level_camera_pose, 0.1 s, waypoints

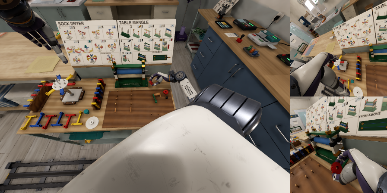R 58 592 515, -74 63 -23, -35 -6 94, 34, tips 15 22 125, 24 71 125, 6 71 126, -10 43 56, -22 42 51. L -317 213 334, 0 100 0, 63 0 -78, 96, tips 15 12 123, 21 -106 124, 4 -106 125, -13 -107 122, -28 -104 102. Base. Head -39 57. Camera 691, 0 84 54, 100 0 0
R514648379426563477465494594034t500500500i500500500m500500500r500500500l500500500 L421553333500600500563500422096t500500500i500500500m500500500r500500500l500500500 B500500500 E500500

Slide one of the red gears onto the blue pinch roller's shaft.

R515645386414546479476498597019t501516497i499493499m500492498l501499501 E495496
